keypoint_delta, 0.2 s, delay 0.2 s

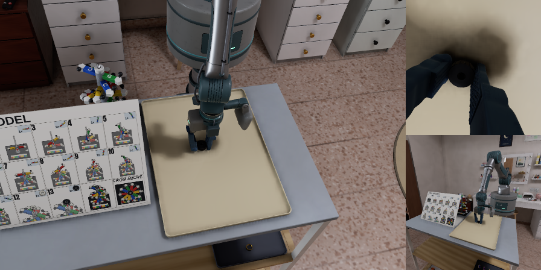R 82 946 664, 0 100 0, 97 0 22, 29. Base. Camera 962, 6 80 59, 100 -8 0

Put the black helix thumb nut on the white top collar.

R500496500527500506472500494 B500500500
